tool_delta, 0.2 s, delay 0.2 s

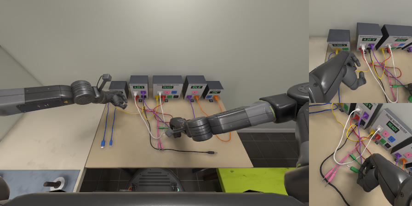R 97 561 234, -10 98 -15, -24 12 96, 0, tips 16 38 107, 19 52 108, 6 44 65, -10 42 58, -22 41 53. L -146 473 355, 65 74 -16, 16 -34 -93, 9, tips 18 -30 107, 18 -64 108, 7 -44 75, -10 -40 66, -21 -39 59. Base. Head 0 50. Camera 1384, 0 79 61, 100 0 0

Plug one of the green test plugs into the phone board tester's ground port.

R501499495500500500500t504515491i503486491m500501497r499500498l501501498 L500500500500500500501t500500500i500500501m500500500r500500500l501499499 B500500500
